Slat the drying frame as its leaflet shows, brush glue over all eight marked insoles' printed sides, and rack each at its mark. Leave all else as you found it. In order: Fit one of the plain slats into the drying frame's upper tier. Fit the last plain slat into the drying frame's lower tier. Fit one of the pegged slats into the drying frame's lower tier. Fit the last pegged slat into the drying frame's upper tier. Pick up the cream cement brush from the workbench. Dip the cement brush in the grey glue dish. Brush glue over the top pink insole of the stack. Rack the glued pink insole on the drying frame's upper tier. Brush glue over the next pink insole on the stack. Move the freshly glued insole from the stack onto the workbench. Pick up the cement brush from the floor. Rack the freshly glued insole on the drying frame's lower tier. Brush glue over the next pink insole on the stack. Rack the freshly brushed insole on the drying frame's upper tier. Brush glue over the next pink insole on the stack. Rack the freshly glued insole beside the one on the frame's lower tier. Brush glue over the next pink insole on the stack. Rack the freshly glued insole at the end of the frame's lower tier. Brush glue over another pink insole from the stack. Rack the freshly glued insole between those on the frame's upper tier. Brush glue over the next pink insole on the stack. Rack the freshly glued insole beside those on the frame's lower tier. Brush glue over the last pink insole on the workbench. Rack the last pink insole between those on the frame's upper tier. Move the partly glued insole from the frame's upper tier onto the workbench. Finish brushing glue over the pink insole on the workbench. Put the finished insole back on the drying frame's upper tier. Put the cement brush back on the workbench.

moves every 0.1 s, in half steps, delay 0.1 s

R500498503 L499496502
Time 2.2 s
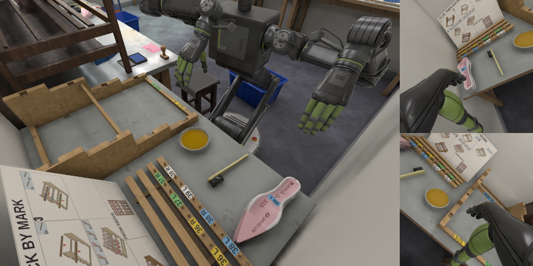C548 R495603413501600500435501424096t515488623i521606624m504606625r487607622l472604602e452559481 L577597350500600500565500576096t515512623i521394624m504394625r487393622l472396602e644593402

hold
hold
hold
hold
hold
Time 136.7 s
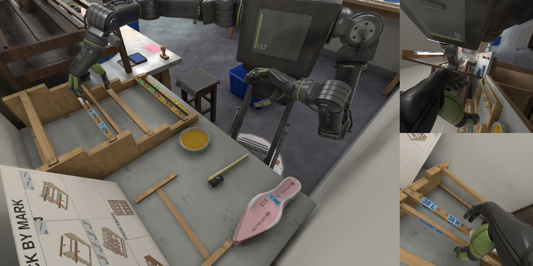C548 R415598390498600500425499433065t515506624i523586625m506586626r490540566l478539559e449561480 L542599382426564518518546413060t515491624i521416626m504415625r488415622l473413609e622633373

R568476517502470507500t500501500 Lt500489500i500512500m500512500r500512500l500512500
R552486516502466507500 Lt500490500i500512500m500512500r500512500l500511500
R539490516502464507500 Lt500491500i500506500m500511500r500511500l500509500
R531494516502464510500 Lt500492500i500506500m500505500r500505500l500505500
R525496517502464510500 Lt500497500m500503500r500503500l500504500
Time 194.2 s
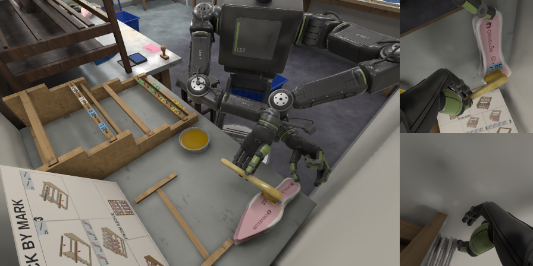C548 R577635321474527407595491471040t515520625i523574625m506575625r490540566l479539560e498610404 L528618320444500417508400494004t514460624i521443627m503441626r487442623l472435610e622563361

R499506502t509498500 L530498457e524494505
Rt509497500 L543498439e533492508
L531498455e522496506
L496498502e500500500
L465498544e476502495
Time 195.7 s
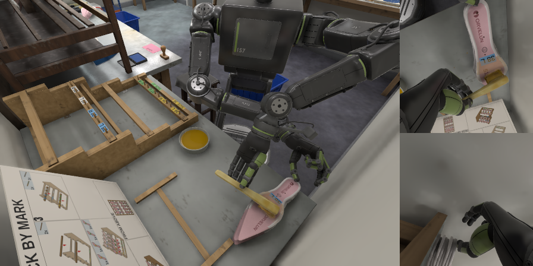C548 R577635321474527407595491471040t515519624i523574625m506575625r490540566l479539560e498610404 L522618313447523418491403478003t514460624i521442627m504440626r487441622l472435610e609552363

L497500497504498498500
L531500453
L547500434
L543500442
L523498467
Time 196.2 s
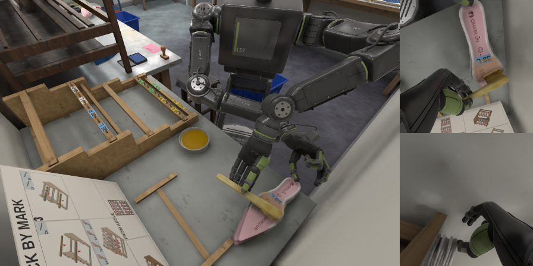C548 R577635321474527407595491471041t515519624i523574625m506575625r490540566l479539560e498610404 L528618303448525418490403476003t514460624i521442627m504440626r487441622l472435610e613554362

Rt510499501 Le499494502
L497498503501500498500
hold
hold
hold
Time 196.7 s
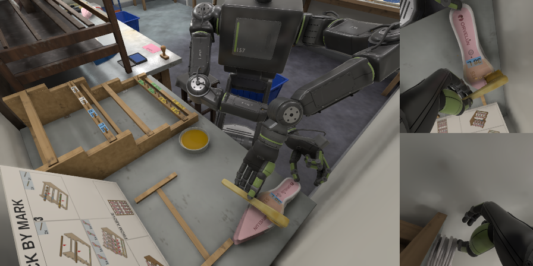C548 R577635321474527407595491471040t515520625i523574625m506575625r490540566l479539560e498610404 L529618302448526419490404476003t514460624i521442627m504441626r487441622l472435610e612553362

L478498528
L457496555
L446496567501500498500
L453498554503500497500
L479502503507500495500
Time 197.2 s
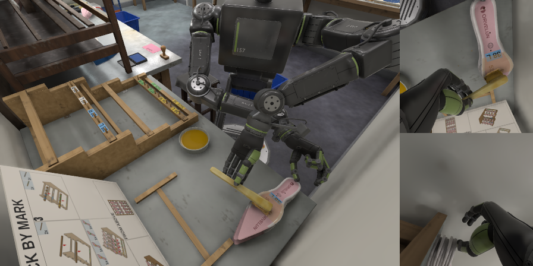C548 R577635321474527407595491471040t515520625i523574625m506575625r490540566l479539560e498610404 L519618314448527419489404475003t514460624i521442627m504441626r487441622l472435610e605551363

L507506450509498492500
L522508423509498492500
Rt509497500 L519508429507500492500
L494504479504500495500
L467500532
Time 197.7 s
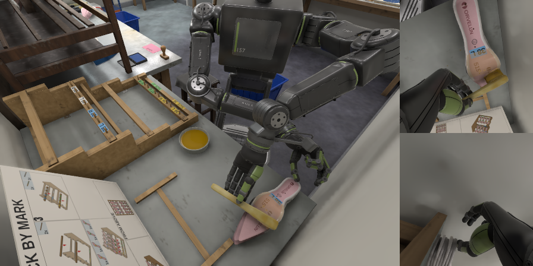C548 R577635321474527407595491471041t515519624i523574625m506575625r490540566l479539560e498610404 L521620300451536421482407468003t514460624i521442627m504440626r487441622l472435610e602557362

L453498560e467482508
L458498554e473492506
Rt509498500 L489500512e498518496
L523500464
L543500439
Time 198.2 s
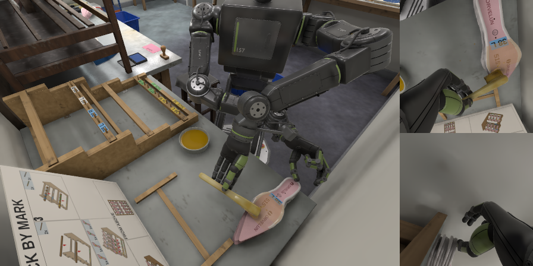C548 R577635321474527407595491471040t515520624i523574625m506575625r490540566l479539560e498610404 L516620306451536420482407469003t514460624i521442627m504440626r487441622l472435610e599557362

Rt508498500 L539500446
L506500490
L471500536
L453500560
L457502553
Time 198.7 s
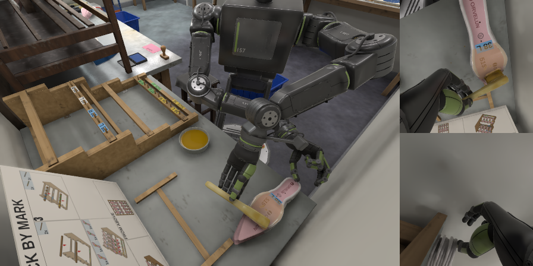C548 R577635321474527407595491471040t515519624i523574625m506575625r490540566l479539560e498610404 L515621306451536421482407469003t514460624i521442627m504440626r487441622l472435610e598558362

Rt508498501 L482506508498500499500
L506512463
L517516444498502499500
L513516448497502497500
L496510483t502498500m500502499r500503499
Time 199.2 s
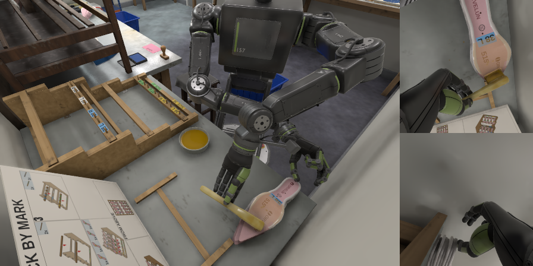C548 R577635321474527407595491471040t514519624i523574625m506575625r490540566l479539560e498610404 L515624299451536420480407471003t514460624i521443627m504440626r487440622l472435610e595562362

L476504521t502497500m501504498r500505498
L467500540t503494499m501505497r500507497
L471498536500500500500t504490497r501508497
L492500506t505485495r501507498
L513500476t506481493m499500500
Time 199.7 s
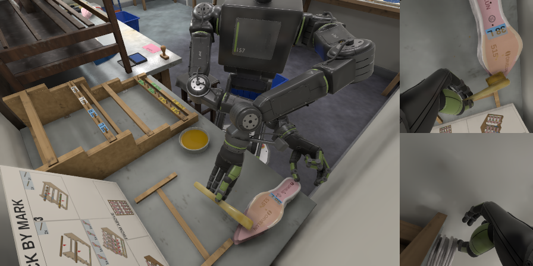C548 R577635321474527407595491471040t515520624i523574625m506575625r490540566l479539560e498610404 L510625304451535420480406471004t514463625i521445626m505444624r487444621l472435610e591562363

L526500461500500500500
L523502464
L501504487498500499500t502496498m500499501r500499500
L477506512498502499500t502493498m501498502
L462510522498502499500t503489496r500498499
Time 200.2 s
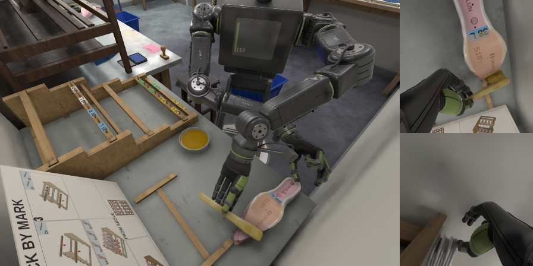C548 R577635321474527407595491471040t514519624i523574625m506575625r490540566l479539560e498610404 L511626298451535420478406472005t515463625i521445626m504442625r487442622l472435610e591565362

L466508518497500497500t504485496
Rt508497501 L486506501t505482494m500501499r501502498
L506500484t505480493r501505498
L509498487
hold
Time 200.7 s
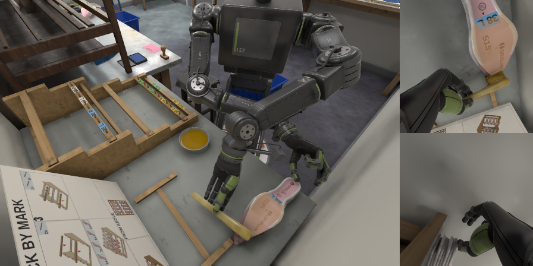C548 R577635321474527407595491471040t514520625i523574625m506575625r490540566l479539560e498610404 L508628298451535420477406473003t515460624i521443627m504440626r488440621l472435610e587567363

Rt508497500 Lt501499499m499502499r500504500
Lt501498499m499504499r499506500
Lt501496498m499505498r499506500
L504498495t502491497m500502499r499507500
L510498485t503486496m501500500r501506499
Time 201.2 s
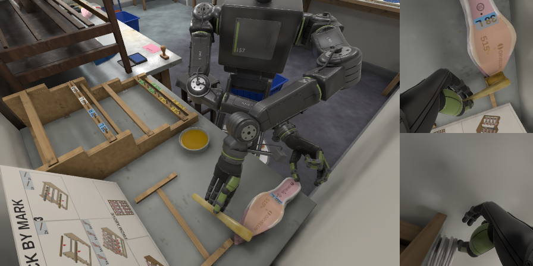C548 R577635321474527407595491471040t514520624i523574625m506575625r490540566l479539560e498610404 L509628297451535420477406473004t514464625i521445626m503443625r486443622l472435610e587567363

L509500487t504481494m502498501r502505498
L496500505e495494503
L484500518
L479500524t501494498m499500499r500499498
Rt507497500 L486500517500500500500t501492497m498501499r500497499
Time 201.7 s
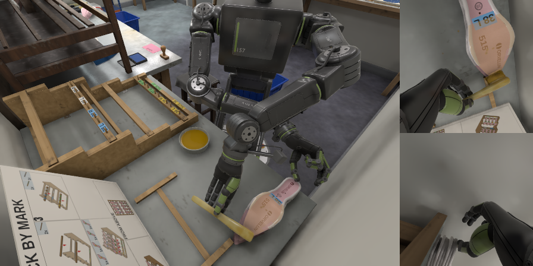C548 R577635321474527407595491471040t514519624i523574625m506575625r490540566l479539560e498610404 L507628298451535420477406473004t515462625i521444627m505441626r488441623l472435610e585566364

L500500497t501489497
L511500481t502486495m498502499r500501498
Rt507497501 L515498476t503484494r500505498
L509486484t504482493m500504499r500508497
L496466499
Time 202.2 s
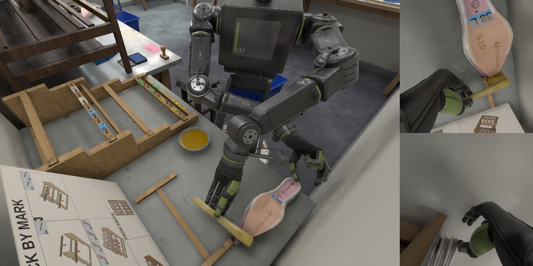C548 R577635321474527407595491471041t514519624i523574625m506575625r490540566l479539560e498610404 L509628295451535420477406473003t514460624i521443627m502441625r487441621l472435610e586567363

L493450508499498502500t500498499m502501500r501503501
L504452514496490505500t500496499m502500500r501502501
L518460513495480509500r501502501
L526462512494472513500t499492498m502500500r501501501
L529466512492468515500t500489497m501500500r500500501
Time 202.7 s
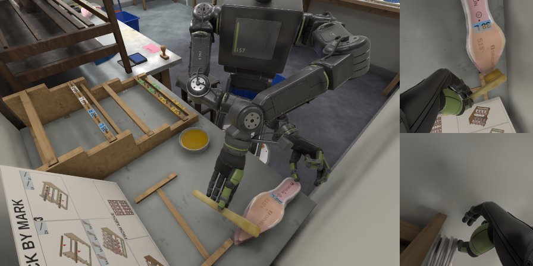C548 R577635321474527407595491471040t514519624i523574625m506575625r490540566l479539560e498610404 L512616297460529413487404474004t515462625i521443627m505442625r488444622l472435610e590558364

L526474512492468515500t500486496m499500500r500498500
L526482512492468515500
L526488512491468513500e510496498
L525490511491468513500e508506497
L525492511492466515500e504504498
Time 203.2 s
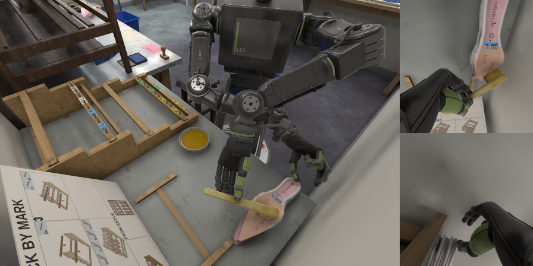C548 R577635321474527407595491471040t514519624i523574625m506575625r490540566l479539560e498610405 L520611299485517403508402481003t515459625i521441627m504441626r488441623l472435610e593554364

L524490513492466515500
L522490511492468515500
L523492510492468515500
L526492510492468515500
L525490511491468513500
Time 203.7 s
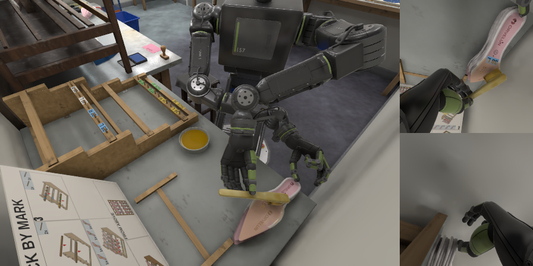C548 R577635321474527407595491471040t514519624i523574625m506575625r490540566l479539560e498610405 L528609302513510401526404493003t515459625i521441627m504441626r488441623l472435610e593554364

L523490510491466513500
L523490510492466515500
L523492510492468515500
L523492510492468515500
L523490510492468515500
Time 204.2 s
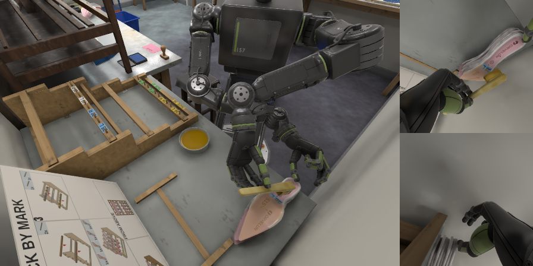C548 R577635321474527407595491471040t514519624i523574625m506575625r490540566l479539560e498610405 L536607304541507409540409511003t515459625i521441627m504441626r488441623l472435610e592554364

L523490507491468513500
L525492508491468513500e497514497
L527496508492468515500e502522494
L529504507492468515500
L526508507492472512500
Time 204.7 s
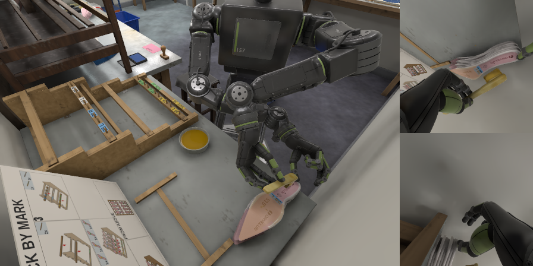C548 R577635321474527407595491471040t514519624i523574625m506575625r490540566l479539560e498610404 L545606307566509425546417531003t515459625i521441627m504441626r488441623l472435610e592558363

L520510507495478509500
L513508506496486505500
hold
L500500503
L500498503500500500500
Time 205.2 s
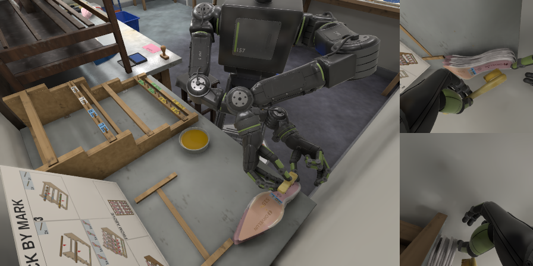C548 R577635321474527407595491471040t514519624i523574625m506575625r490540566l479539560e498610404 L548608308573509432546420539003t515459625i521441627m504441626r488441623l472435610e592559363

hold
L499498502
hold
hold
hold
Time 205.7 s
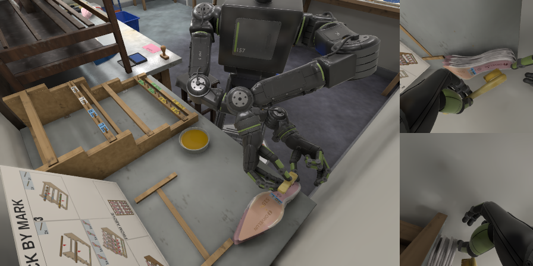C548 R577635321474527407595491471040t514519624i523574625m506575625r490540566l479539560e498610404 L548608308573510432546420539003t515459625i521441627m504441626r488441623l472435610e592559363

hold
hold
hold
hold
hold
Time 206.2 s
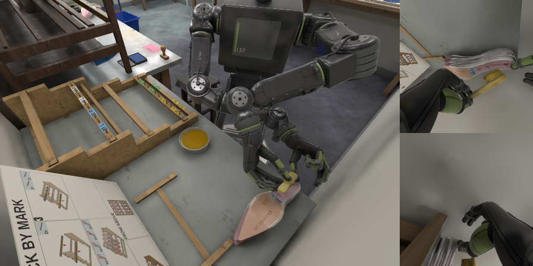C548 R577635321474527407595491471040t514519624i523574625m506575625r490540566l479539560e498610404 L548608308573510432546420538003t515459625i521441627m504441626r488441623l472435610e592559363

Rt508498500
hold
hold
hold
hold
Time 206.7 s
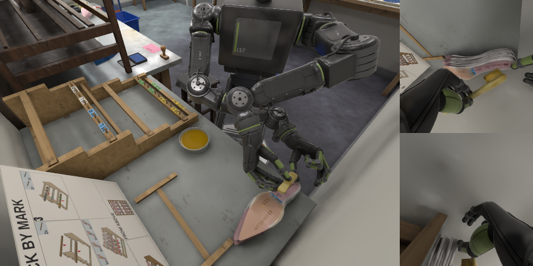C548 R577635321474527407595491471040t514519624i523574625m506575625r490540566l479539560e498610404 L548608308573510432546420538003t515459625i521441627m504441626r488441623l472435610e592559363

hold
hold
hold
hold
hold
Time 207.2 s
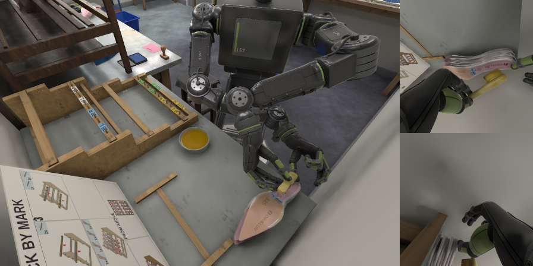C548 R577635321474527407595491471040t514519624i523574625m506575625r490540566l479539560e498610404 L548608308573510432546420538003t515459625i521441627m504441626r488441623l472435610e592559363

hold
hold
hold
hold
hold
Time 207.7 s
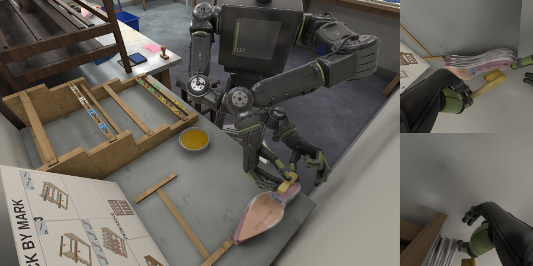C548 R577635321474527407595491471040t514519624i523574625m506575625r490540566l479539560e498610404 L548608308573510432546420538003t515459625i521441627m504441626r488441623l472435610e592559363

hold
hold
hold
Rt508498501
hold
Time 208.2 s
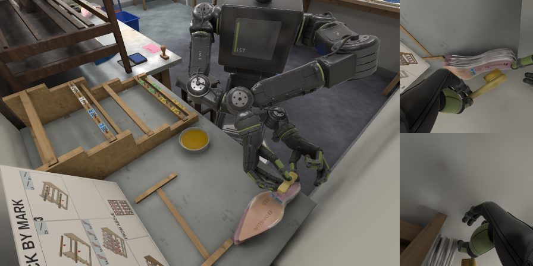C548 R577635321474527407595491471040t514519624i523574625m506575625r490540566l479539560e498610404 L548608308573510432546420538003t515459625i521441627m504441626r488441623l472435610e592559363

hold
hold
hold
hold
hold
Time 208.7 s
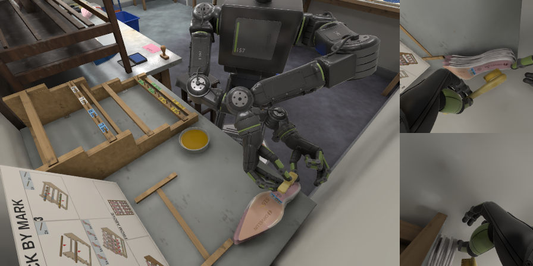C548 R577635321474527407595491471040t514519625i523574625m506575625r490540566l479539560e498610404 L548608308573510432546420538003t515459625i521441627m504441626r488441623l472435610e592559363

hold
hold
Rt508498500
hold
hold
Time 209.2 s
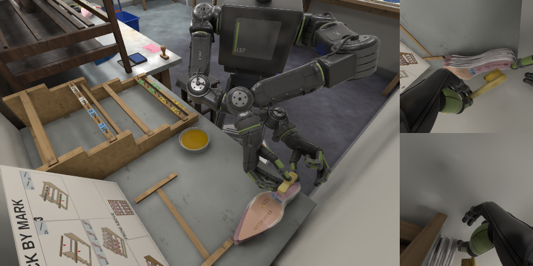C548 R577635321474527407595491471040t514519624i523574625m506575625r490540566l479539560e498610404 L548608308573510432546420538003t515459625i521441627m504441626r488441623l472435610e592559363

hold
hold
hold
hold
hold
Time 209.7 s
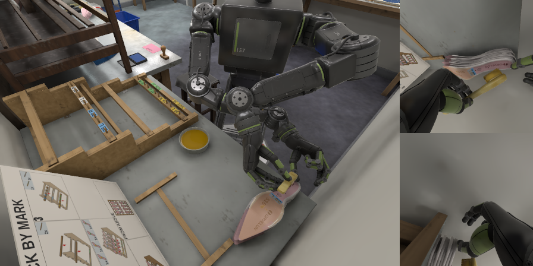C548 R577635321474527407595491471040t514519624i523574625m506575625r490540566l479539560e498610404 L548608308573510432546420538003t515459625i521441627m504441626r488441623l472435610e592559363

hold
hold
hold
hold
hold
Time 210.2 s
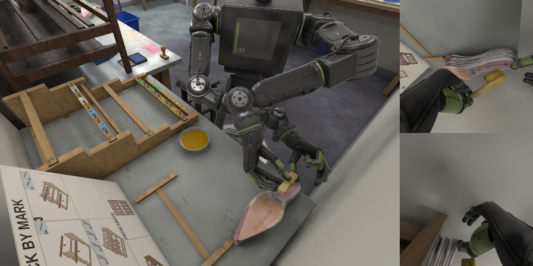C548 R577635321474527407595491471040t514519624i523574625m506575625r490540566l479539560e498610404 L548608308573510432546420538003t515459625i521441627m504441626r488441623l472435610e592559363

hold
hold
hold
hold
hold
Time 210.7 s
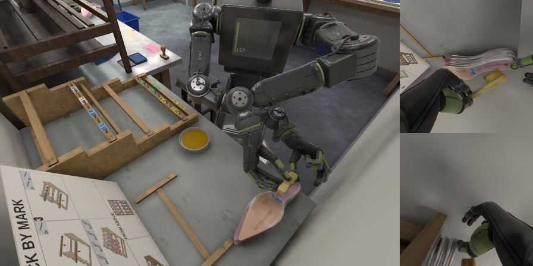C548 R577635321474527407595491471040t514519624i523574625m506575625r490540566l479539560e498610404 L548608308573510432546420538003t515459625i521441627m504441626r488441623l472435610e592559363

hold
hold
hold
hold
hold
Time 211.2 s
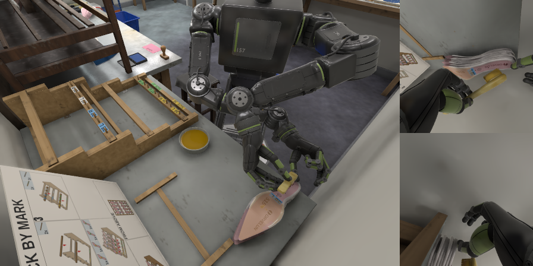C548 R577635321474527407595491471040t514519624i523574625m506575625r490540566l479539560e498610404 L548608308573510432546420538003t515459625i521441627m504441626r488441623l472435610e592559363

hold
hold
hold
hold
hold
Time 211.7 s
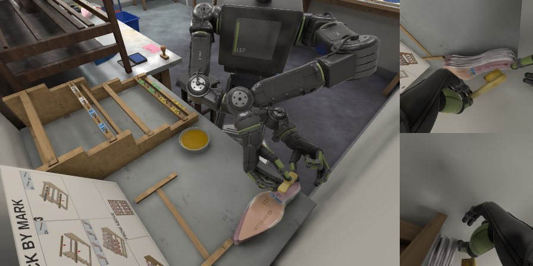C548 R577635321474527407595491471040t514519624i523574625m506575625r490540566l479539560e498610404 L548608308573510432546420538003t515459625i521441627m504441626r488441623l472435610e592559363

hold
hold
hold
hold
L498508506492508506500e514516493
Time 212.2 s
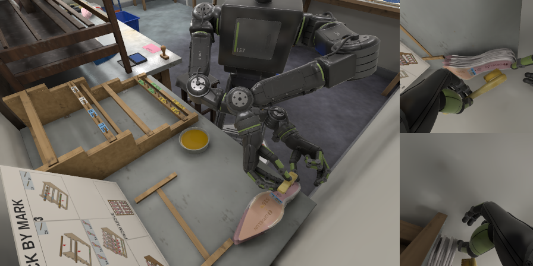C548 R577635321474527407595491471040t514519624i523574625m506575625r490540566l479539560e498610404 L548608308573510432546420538003t515459625i521441627m504441626r488441623l472435610e592559363

L495520509485516508500e528528490
L492526501489512506500
L482524490496504502500
L458510472502500494500
L436494458508500491500t499498499r500503498
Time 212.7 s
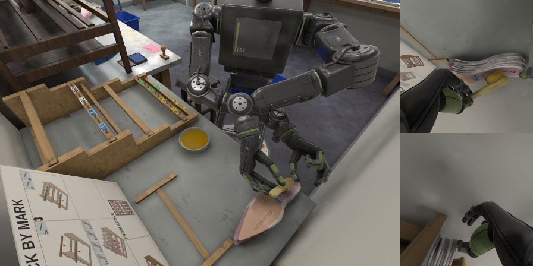C548 R577635321474527407595491471041t514519624i523574625m506575625r490540566l479539560e498610405 L543613305568507427551424540003t514460625i521442627m504440626r488439623l472435610e591566362

L430484452511502491500t500497498m501504499r499507497
L436480455508502491500t500496496m501505498r499509496e419528532
Rt508498501 L479488487501502498500m501505498r500510496e475518507
L532500528496502505500t501489495m501503499r501509496e555494479
L564504545492502509500t503483494i500504499m501500500r502507497e591484468
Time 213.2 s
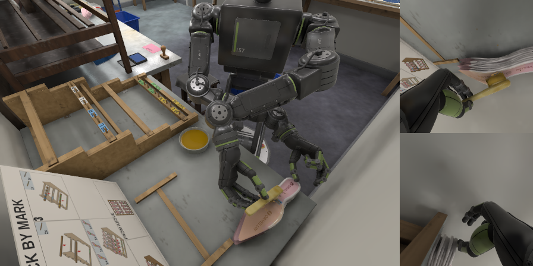C548 R576635321474527407595490471039t514520624i523574625m506575625r490540566l479539560e498610404 L535611300568507427548420536004t513465624i521446626m505445624r486445620l472435610e582569365

L572510552491500511500e592492474
L534508525
L476502482503498497500
L439494455508498491500m498497501r500494503
Rt508499500 L430484449508500491500m497495502r501493503
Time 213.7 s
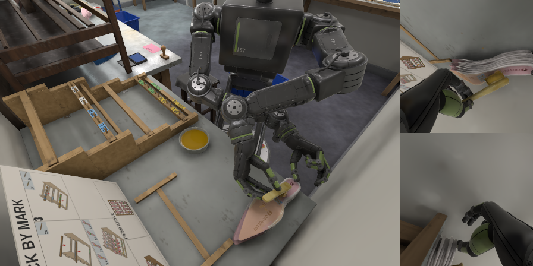C548 R577635321474527407595491471041t514519625i523574625m506575625r490540566l479539560e498610404 L537612300568507427549421537004t514463623i521445627m505443625r487443621l472435610e584570364

L461486469504502495500m497494502r501493503
L516496509499502502500t503487495i499507498m497497501r501499501e523506488
Rt507497500 L559504536493502508500t502490496m499501499r500505498e584504467
L575508545491500511500t502491497i499510497m501504499
Rt507497500 L560508534492498509500
